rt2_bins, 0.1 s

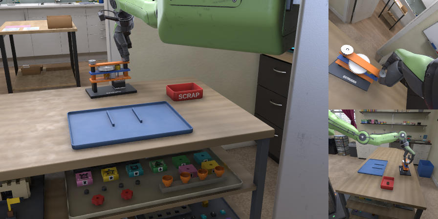R 647 -498 986, -19 -6 -98, 79 -60 -11, 11, tips 13 29 124, 16 67 125, 7 44 63, -10 42 56. Base. Camera -135 445 1245, 51 -78 -36, -84 -54 -1

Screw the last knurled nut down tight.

0 128 128 128 139 116 93 255 128 128 128 128 128 128 128 128 128 128 128 128 128 128 128
